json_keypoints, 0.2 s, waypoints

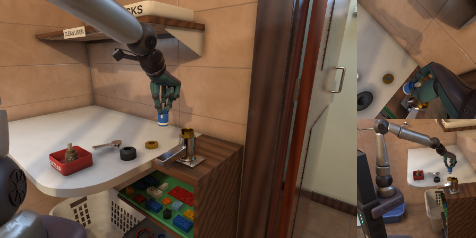R 504 -198 160, 3 0 -100, 91 -41 3, 14, tips 15 30 124, 23 58 125, 6 59 125, -10 43 56, -22 42 51. Base. Camera -158 -273 327, 96 4 -29, 4 -100 -1
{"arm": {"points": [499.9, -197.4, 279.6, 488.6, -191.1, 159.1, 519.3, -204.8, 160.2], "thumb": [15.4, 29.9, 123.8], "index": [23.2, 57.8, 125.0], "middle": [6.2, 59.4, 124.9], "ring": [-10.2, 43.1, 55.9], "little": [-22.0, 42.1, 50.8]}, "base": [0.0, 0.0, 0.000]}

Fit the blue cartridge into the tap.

{"arm": {"points": [475.6, -240.5, 289.9, 471.0, -236.2, 169.6, 486.0, -250.3, 170.3], "thumb": [16.7, 49.2, 117.5], "index": [21.4, 47.4, 121.1], "middle": [6.1, 50.2, 120.5], "ring": [-10.3, 43.4, 55.8], "little": [-21.3, 41.3, 51.5]}}
